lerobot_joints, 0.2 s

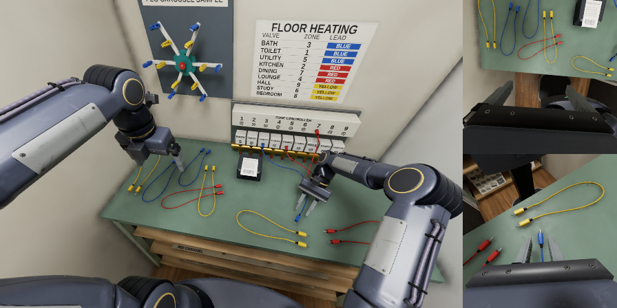R joints 13 54 10 73 -10 86 -146, 464 -206 55, -52 30 -80, 50 87 0, 32. L joints 1 -10 12 98 -19 87 10, 344 261 364, 15 0 -99, 0 -100 0, 110. Torso joints 510. Base. Camera 54 15 709, 72 13 -69, 18 -98 0
{"right_j1.pos": 13.1, "right_j2.pos": 53.7, "right_j3.pos": 9.6, "right_j4.pos": 72.7, "right_j5.pos": -9.9, "right_j6.pos": 85.7, "right_j7.pos": -146.1, "right_grip.pos": 29, "left_j1.pos": 1.0, "left_j2.pos": -9.9, "left_j3.pos": 12.4, "left_j4.pos": 97.7, "left_j5.pos": -19.2, "left_j6.pos": 87.1, "left_j7.pos": 10.1, "left_grip.pos": 100, "t1.pos": 510.3, "forward.pos": 0.0, "left.pos": 0.0, "turn_left.pos": 0.0}

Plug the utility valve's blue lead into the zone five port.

{"right_j1.pos": 13.3, "right_j2.pos": 53.8, "right_j3.pos": 9.7, "right_j4.pos": 74.0, "right_j5.pos": -10.3, "right_j6.pos": 84.2, "right_j7.pos": -146.5, "right_grip.pos": 29, "left_j1.pos": 1.0, "left_j2.pos": -9.9, "left_j3.pos": 12.4, "left_j4.pos": 97.7, "left_j5.pos": -19.2, "left_j6.pos": 87.1, "left_j7.pos": 10.1, "left_grip.pos": 100, "t1.pos": 510.2, "forward.pos": -0.1, "left.pos": -0.1, "turn_left.pos": 0.0}
